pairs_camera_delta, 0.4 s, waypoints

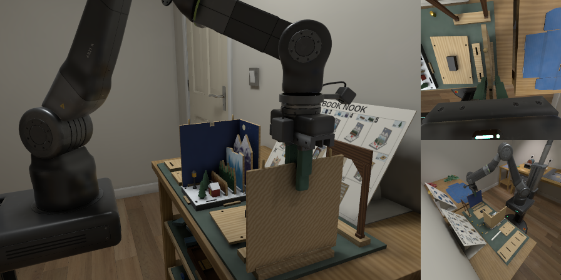R 152 71 512, 3 97 25, 37 22 -90, 18. Base. Camera 377, -3 -97 -24

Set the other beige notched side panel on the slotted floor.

position x=+0 y=-9 z=-3 rotation rx=-0.1 ry=+0.0 rz=-0.1 grip=-18 | base forward=+0 left=+0 turn_left=+0.0
